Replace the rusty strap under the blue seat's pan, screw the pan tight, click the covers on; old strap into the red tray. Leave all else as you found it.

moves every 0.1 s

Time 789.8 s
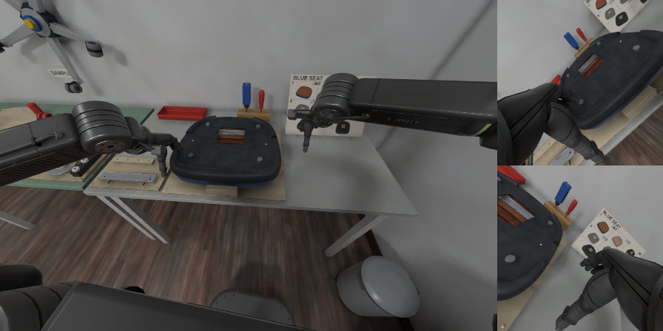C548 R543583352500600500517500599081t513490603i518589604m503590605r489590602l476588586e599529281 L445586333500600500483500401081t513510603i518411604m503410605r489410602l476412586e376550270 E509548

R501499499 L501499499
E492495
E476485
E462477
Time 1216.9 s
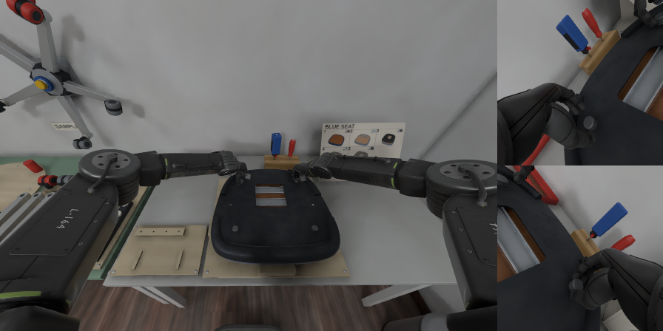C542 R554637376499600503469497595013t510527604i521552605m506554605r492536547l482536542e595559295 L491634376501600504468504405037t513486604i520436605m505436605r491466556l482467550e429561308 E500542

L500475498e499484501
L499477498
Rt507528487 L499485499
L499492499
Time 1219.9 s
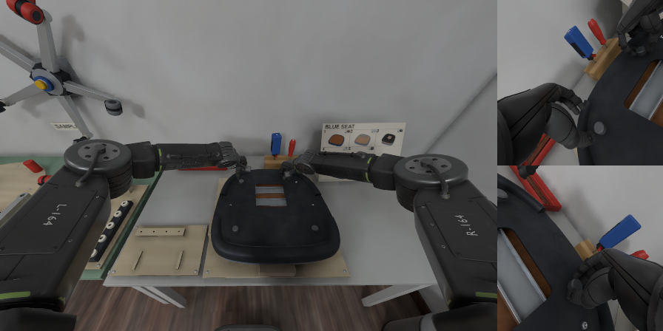C542 R542638382499600503469497595018t514524605i520555605m504554605r492536547l482536542e585560301 L492626376501600504468504405037t513486604i520436605m505436605r491466556l482468550e428556308 E500542

Rt500499500i500502500m500502500
Rt500498500i500503500m500503500
Rt500494500i500506500m500506500r500499501l500499501
Rt499491500i500508500m500508500r500498503l501497502
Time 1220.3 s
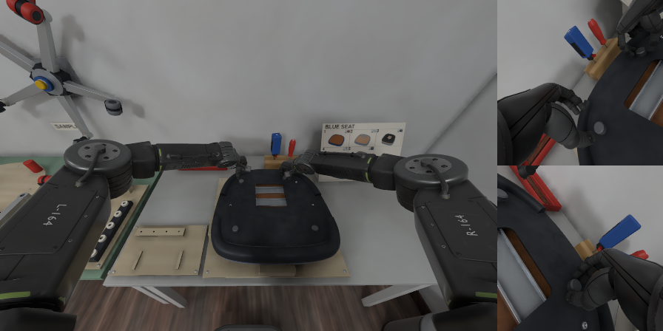C542 R542638382499600503469497595026t514521605i520559605m504559605r492535547l481535543e585560301 L492626376501600504468504405037t513486604i520436605m505436605r491466556l482468550e428556308 E500542

Rm501507500r500499505l501497504
Rr500499504l500500504
Rl500500503
Rr500501503l500499502
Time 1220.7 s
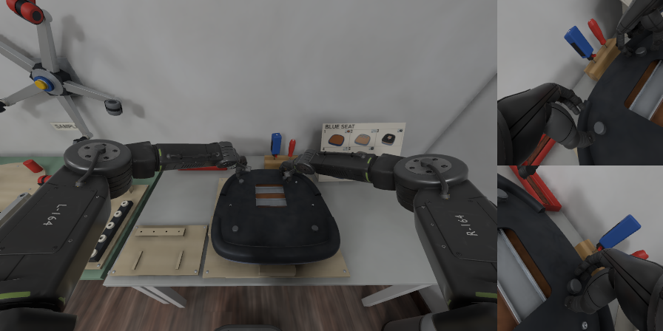C542 R542638382499600503469497595037t513515605i520564606m505564605r492534552l482533547e585560301 L492626376501600504468504405037t513486604i520436605m505436605r491466556l482468550e428556308 E500542

Rr500501503l501499502
Rr500500503
hold
Rl500500501
R499497498
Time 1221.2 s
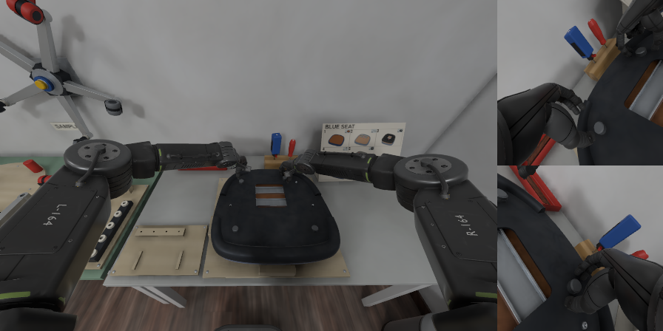C542 R542638382499600503469497595037t513515604i520564606m505564605r492534555l482532549e585560301 L492626376501600504468504405037t513486604i520436605m505436605r491466556l482468550e428556308 E500542

R499487498
R500477498
R500469498
R500468498
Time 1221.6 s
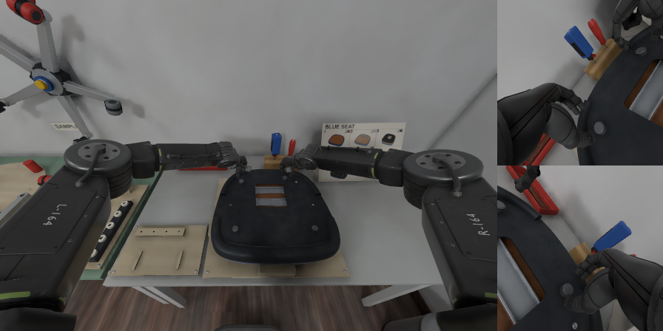C542 R542631381499600503469496595037t513515604i520564606m505564605r492534555l482532550e587557300 L492626376501600504468504405037t513486604i520436605m505436605r491466556l482468550e428556308 E500542

R499477498
R499487498
hold
hold
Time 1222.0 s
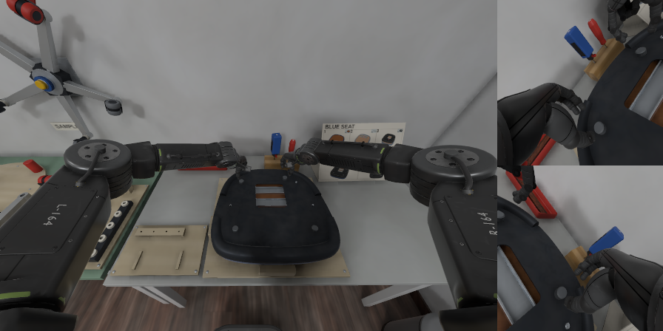C542 R542626381499600503469497595037t513515604i520564606m505564605r492534555l482532550e588554299 L492626376501600504468504405037t513486604i520436605m505436605r491466556l482468550e428556308 E500542

hold
R500508499500501500500
R500517500
R499524500e490514505
R499525500e490514504
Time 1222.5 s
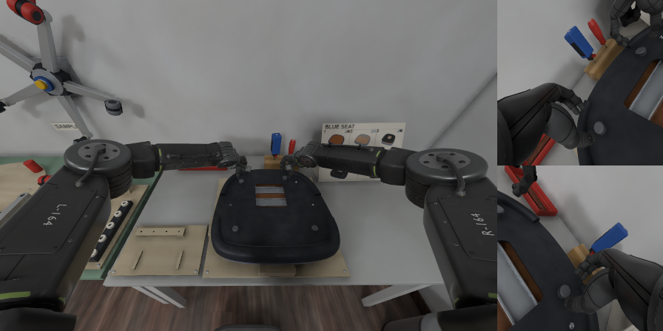C542 R542631382499600503470497595037t513515604i520564606m505564605r492534555l482532550e587557300 L492625376501600504468504405037t513486604i520436605m505436605r491466556l482468550e428556308 E500542

R499522499e491514504
R500518498e493513503
R500511498e495507501
R499505498
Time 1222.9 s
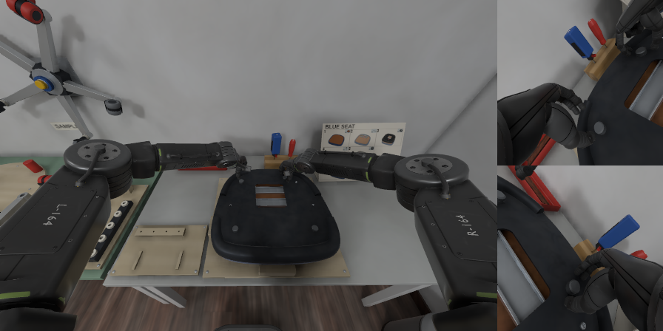C542 R542638382499600503470497595037t513515604i520564606m505564605r492534555l482532550e585561301 L492626376501600504468504405037t513486604i520436605m505436605r491466556l482468550e428556308 E500542

hold
R499500498
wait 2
Rt500506500i500494500m500494500
Rt500511500i500488500m500489500
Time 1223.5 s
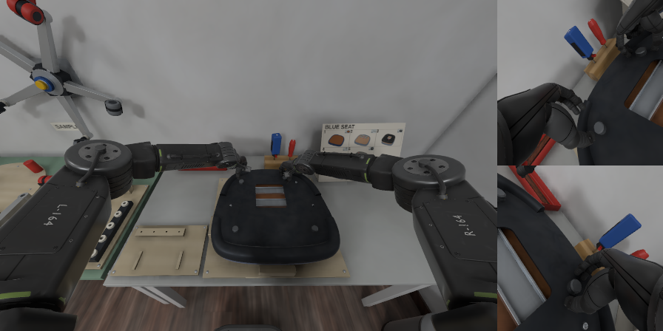C542 R542639382499600503470497595035t513515605i520563606m505563605r492534555l482532550e585561301 L492626376501600504468504405037t513486604i520436605m505436605r491466556l482468550e428556308 E500542

Rt499512500i500487500m500488500
Rt500504500i500498500m500497500
Rt500508497i499495498m500496498
Rt502519493i498491496m499492496r500500498l500501498
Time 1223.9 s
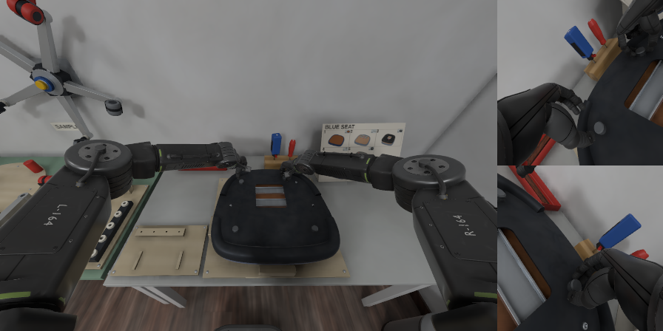C542 R542639382499600503470497595018t513524604i520555606m505555605r492534555l482532550e585561301 L492626376501600504468504405037t513486604i520436605m505436605r491466556l482468550e428556308 E500542

Rt503528487i498484494m499486493l501500498
Ri498485495r500500497
R500494498m500486494l501500498
R502484497t503525489r500500498
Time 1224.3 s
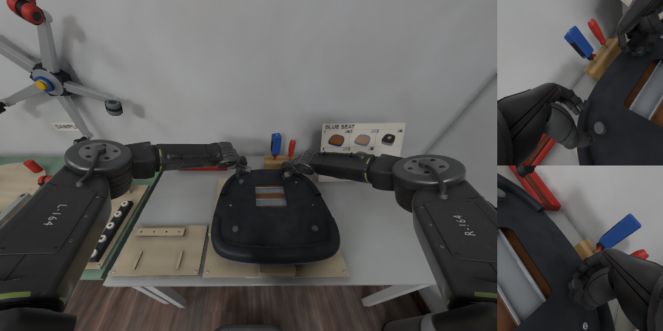C542 R542638382499600503470497595013t513527603i521553605m505554604r492534552l483533547e585561301 L492626376501600504468504405037t513486604i520436605m505436605r491466556l482468550e428556308 E500542

R509480494r500500498l500500498
R520482489r500500498l500500498
R529488486
R532494484r499500498l500501498
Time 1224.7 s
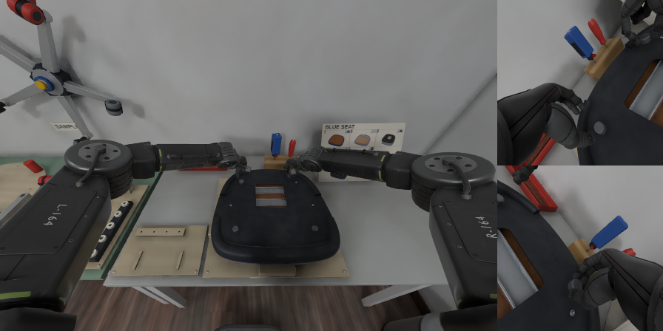C542 R548633379499600504470496595014t513527603i521553605m506554605r492534550l483533545e591557298 L492626376501600504468504405037t513486604i520436605m505436605r491466556l482468550e428556308 E500542

R526497487
hold
R505499496r500501499l500501499
hold
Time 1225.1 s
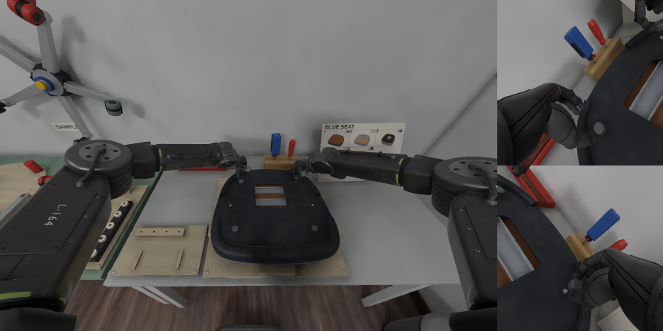C542 R554632376499600503470496595014t513527603i521553605m506554605r491534549l482534544e596557294 L491626376501600504468504405037t513486604i520436605m505436605r491466556l482468550e428556308 E500542

hold
hold
R499506497r500501499l500501500
R499513497e495506503
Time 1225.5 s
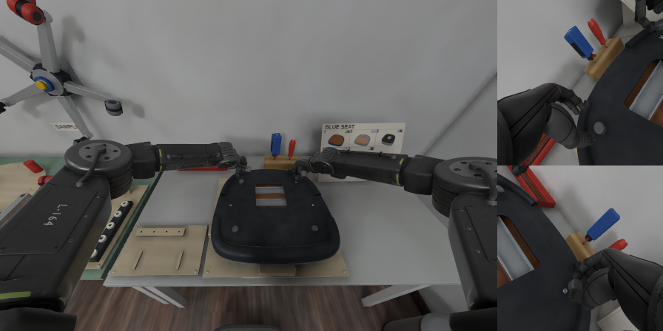C542 R554633376499600503470497595014t513527603i521553605m506554605r492535548l482535543e596557294 L492626376501600504468504405037t513486604i520436605m505436605r491466556l482468550e428556308 E500542

R499516497e493507505
R499513498
R499508499
R499504500
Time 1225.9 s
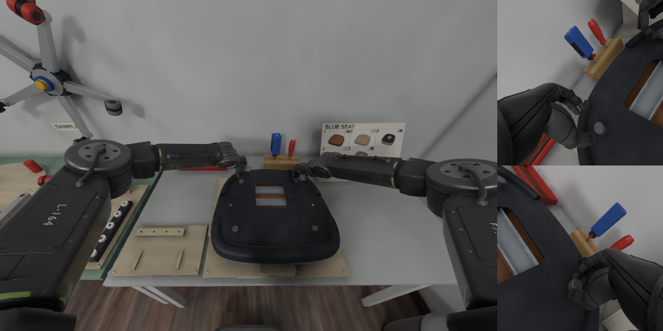C542 R554637376499600503470497595014t513527603i521553605m506554605r492536547l482535543e595558295 L492626376501600504468504405037t513486604i520436605m505436605r491466556l482468550e428556308 E500542

hold
R497500499
R497500497
R498500496
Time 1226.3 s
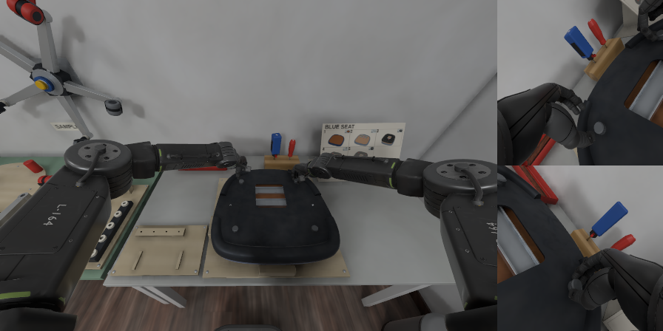C542 R554638376499600503470497595013t513527604i521552605m506553605r492536547l482535543e595559295 L491626376501600504468504405037t513486604i520436605m505436605r491466556l482468550e428556308 E500542

R499499496
R500499496
R501499497 L499499498
R502499497
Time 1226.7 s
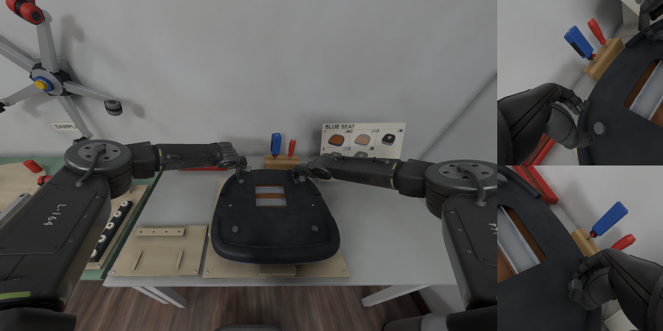C542 R554638376499600503470497595013t513527603i521552605m506554605r492536547l482535543e595559295 L492626376501600503468504405037t513486604i520436605m505436605r491466556l482468550e428556307 E500542

R502500499
R501500500
R500500499t504525489i496485494m499486493r500501499
R499500498
